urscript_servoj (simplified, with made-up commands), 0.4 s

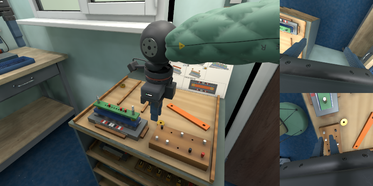R joints 125 39 -112 121 -67 77 -11, 615 -92 139, 0 0 -100, 100 -8 0, 17. L joints -8 128 26 114 130 -87 34, 589 404 325, 0 0 -100, 0 100 0, 110. Torso joints 473. Base. Camera 309 -171 431, 76 32 -56, 37 -93 -3
right: servoj([2.1764, 0.6857, -1.9593, 2.1159, -1.1680, 1.3518, -0.1904])
right: rq_move(215)
left: servoj([-0.1390, 2.2283, 0.4492, 1.9882, 2.2640, -1.5172, 0.6001])
left: rq_move(0)
set_torso([0.473])
set_base([0.000, 0.000, 0.0000])

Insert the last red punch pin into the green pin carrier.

right: servoj([2.1970, 0.8681, -2.0159, 2.1958, -1.2220, 1.3904, -0.2795])
left: servoj([-0.1391, 2.2285, 0.4492, 1.9857, 2.2643, -1.5191, 0.5981])
set_torso([0.472])
set_base([0.000, 0.000, -0.0002])
